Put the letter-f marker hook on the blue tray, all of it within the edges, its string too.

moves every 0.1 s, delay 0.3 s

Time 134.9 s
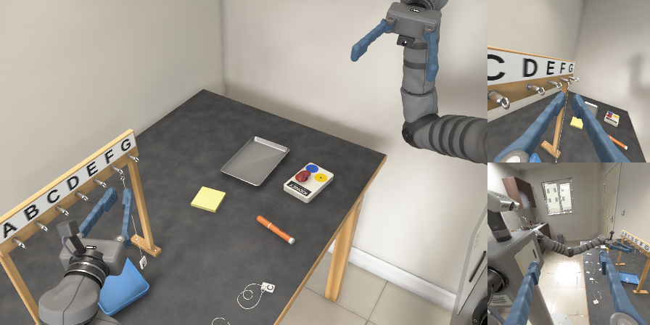C541 R566596431454518413411495546124e613666477 L439651407510498599599500490014e501678304

L501500511
L501500507
hold
hold
hold
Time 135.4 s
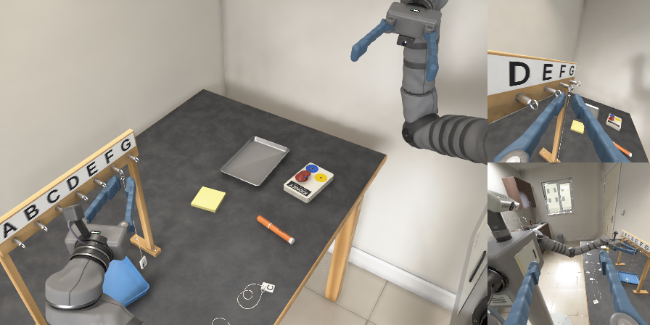C541 R566596431454518413411495546124e613666477 L439650413510498599600500490014e501676308

L500500500500500500486
hold
hold
hold
hold
hold
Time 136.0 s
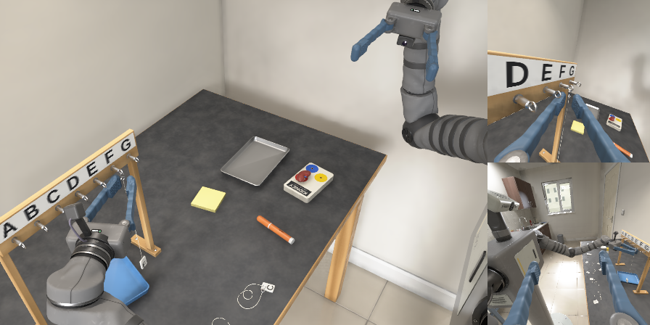C541 R566596431454518413411495546124e613666477 L439650413510498599600500490001e501676308

hold
hold
hold
L500499500
L500498500
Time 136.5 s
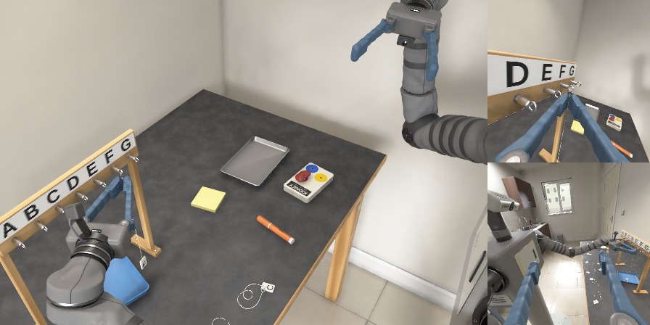C541 R566596431454518413411495546124e613666477 L439650413510498599600500490000e501676308

L500497500
L500496499
hold
L499497498
L499497497
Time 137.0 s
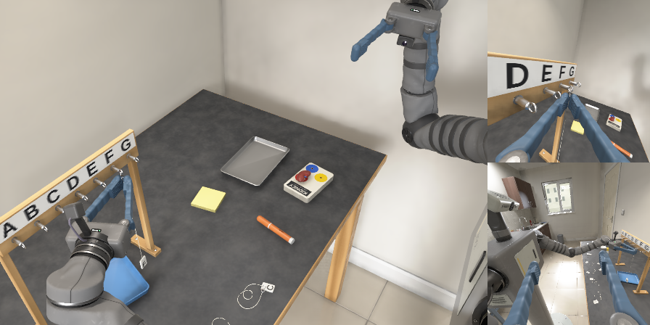C541 R566596431454518413411495546124e613666477 L439650413510498599600500490000e501676308

hold
L500498496
L500499496
L500500495
L500500495
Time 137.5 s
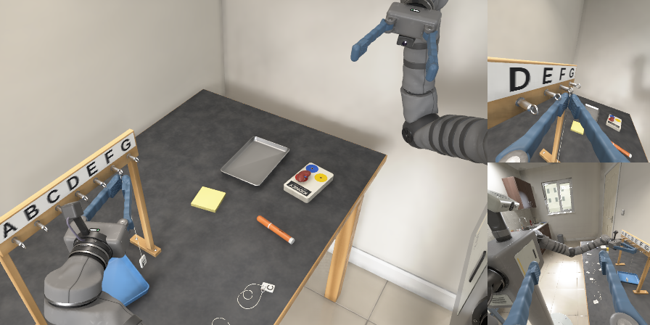C541 R566596431454518413411495546124e613666477 L439649412510498599600500490000e500676307

L500500495
hold
hold
hold
hold
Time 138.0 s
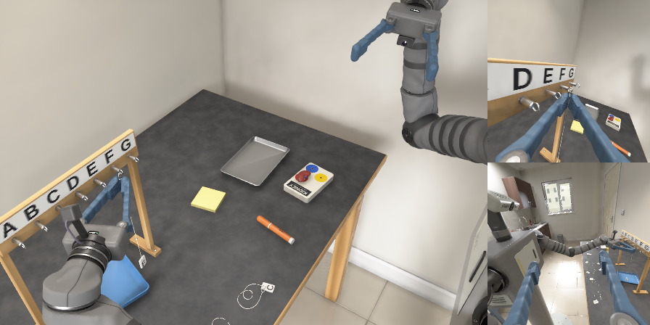C541 R566596431454518413411495546124e613666477 L439649411510498599600500490000e500676306

hold
hold
hold
hold
hold
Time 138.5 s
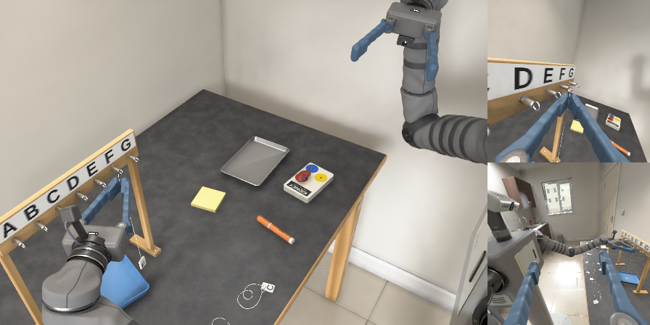C541 R566596431454518413411495546124e613666477 L439649410510498599600500490000e500676306

hold
hold
hold
hold
hold
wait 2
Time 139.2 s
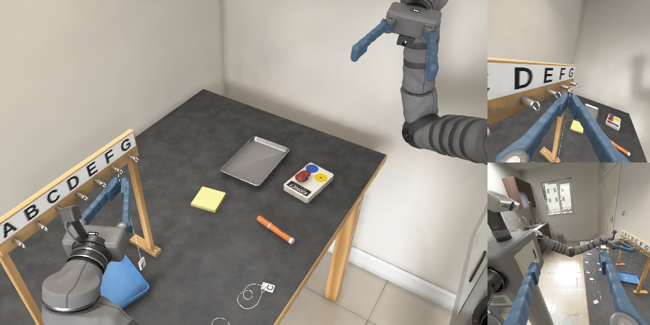C541 R566596431454518413411495546124e613666477 L439649410510498599600500490000e500676306

hold
hold
hold
hold
hold
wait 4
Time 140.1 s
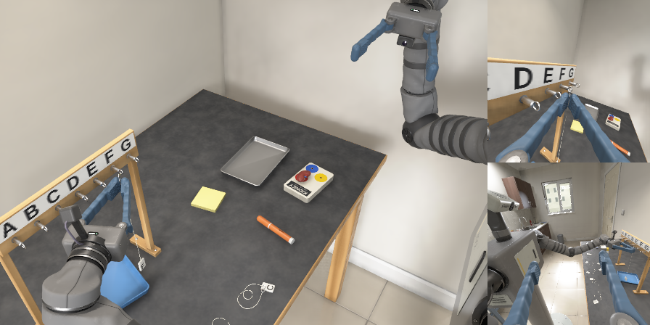C541 R566596431454518413411495546124e613666477 L439649411510498599600500490000e500676306

hold
hold
hold
hold
hold
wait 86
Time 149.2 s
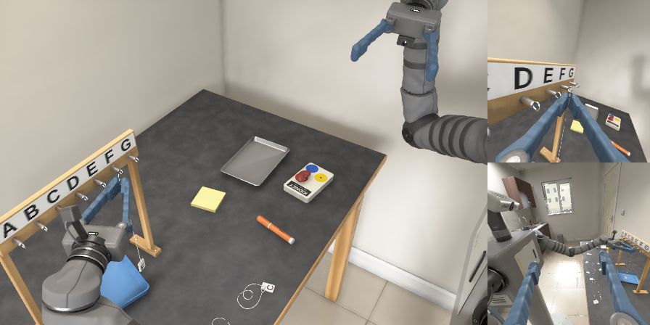C541 R566596431454518413411495546124e613666477 L439649411510498599600500490000e500676306

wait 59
L500501499500499500500
L501501498499498500500
L501502496499496500500
L501502494499495500500
L501503493499493500500
L500503491500491500500
L498505489499488500500e518520492
L496505488499486500500
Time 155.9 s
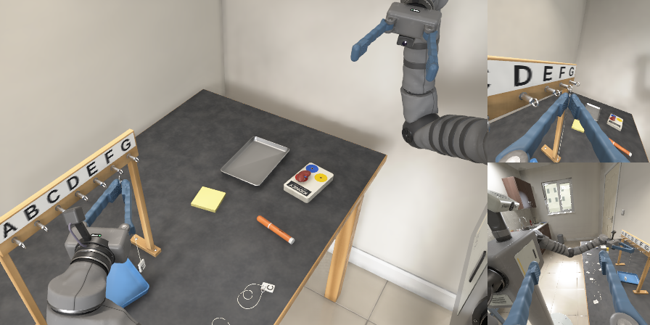C541 R566596431454518413411495546124e613666477 L439649409505499600600500495000e502679304

L494506488499484500500
L493506489499483500500
L491507489499481500500
L490506489499481500500
L489506490499481500500
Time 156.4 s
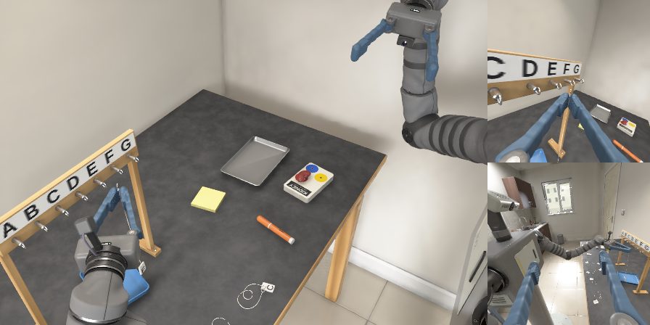C541 R566596431454518413411495546124e613666477 L437651405487501599599500513000e509687300

L488505492499483500500
L489505495499485500500
L489504497499487500500
L491504498499489500500
L492503499499491500500
